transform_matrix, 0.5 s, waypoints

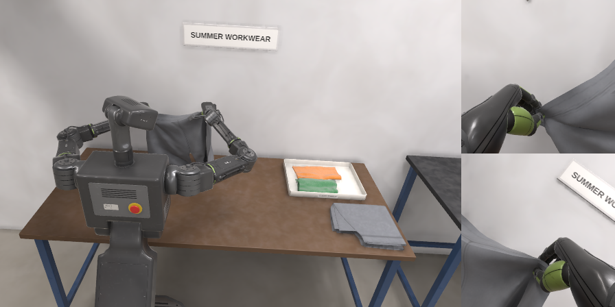R 710 -218 369, 64 13 -76, 74 17 65, 0, tips 15 46 120, 16 61 125, 3 58 124, -13 54 121, -28 56 109. L 723 95 343, 64 -3 -77, -77 2 -64, 0, tips 20 -50 120, 22 -60 127, 4 -50 123, -12 -50 121, -27 -52 110. Base. Camera -963 -370 1154, 85 0 -52, 3 -100 5
right matrix: -0.215 0.741 0.636 0.710 0.977 0.167 0.135 -0.218 -0.006 0.650 -0.760 0.369; gripper: 0.000; thumb: 0.015 0.046 0.120; index: 0.016 0.061 0.125; middle: 0.003 0.058 0.124; ring: -0.013 0.054 0.121; little: -0.028 0.056 0.109
left matrix: -0.033 -0.767 0.641 0.723 -0.999 0.016 -0.031 0.095 0.014 -0.641 -0.767 0.343; gripper: 0.000; thumb: 0.020 -0.050 0.120; index: 0.022 -0.060 0.127; middle: 0.004 -0.050 0.123; ring: -0.012 -0.050 0.121; little: -0.027 -0.052 0.110
base: 0.000 0.000 0.000

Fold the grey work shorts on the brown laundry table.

right matrix: -0.215 0.742 0.635 0.713 0.977 0.166 0.137 -0.221 -0.004 0.649 -0.760 0.367; thumb: 0.020 0.073 0.104; index: 0.019 0.038 0.116; middle: 0.004 0.049 0.120; little: -0.028 0.057 0.109
left matrix: -0.032 -0.768 0.640 0.726 -0.999 0.017 -0.030 0.093 0.012 -0.640 -0.768 0.342; thumb: 0.020 -0.076 0.103; index: 0.020 -0.033 0.115; middle: 0.005 -0.045 0.120
base: -0.010 0.010 0.000
